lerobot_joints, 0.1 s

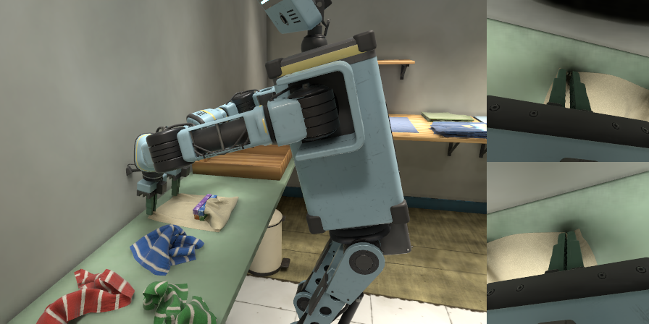R joints 91 18 -99 72 72 -68 60, 569 -93 25, 18 1 -98, 0 -100 -1, 2. L joints 91 12 -98 66 72 -69 59, 577 66 25, 17 1 -98, 0 -100 -1, 8. Torso joints 485. Base. Camera -40 988 548, 28 -90 -32, -96 -28 -3
{"right_j1.pos": 90.8, "right_j2.pos": 17.7, "right_j3.pos": -98.5, "right_j4.pos": 72.1, "right_j5.pos": 71.7, "right_j6.pos": -67.6, "right_j7.pos": 59.7, "right_grip.pos": 2, "left_j1.pos": 90.7, "left_j2.pos": 12.1, "left_j3.pos": -98.2, "left_j4.pos": 65.8, "left_j5.pos": 72.1, "left_j6.pos": -69.0, "left_j7.pos": 58.7, "left_grip.pos": 7, "t1.pos": 484.8, "forward.pos": 0.0, "left.pos": 0.0, "turn_left.pos": 0.0}

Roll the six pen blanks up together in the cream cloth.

{"right_j1.pos": 93.0, "right_j2.pos": 20.1, "right_j3.pos": -97.4, "right_j4.pos": 78.1, "right_j5.pos": 72.1, "right_j6.pos": -70.9, "right_j7.pos": 62.4, "right_grip.pos": 0, "left_j1.pos": 92.8, "left_j2.pos": 15.2, "left_j3.pos": -96.9, "left_j4.pos": 73.1, "left_j5.pos": 72.3, "left_j6.pos": -71.9, "left_j7.pos": 61.9, "left_grip.pos": 7, "t1.pos": 485.3, "forward.pos": -0.2, "left.pos": -0.1, "turn_left.pos": 0.0}
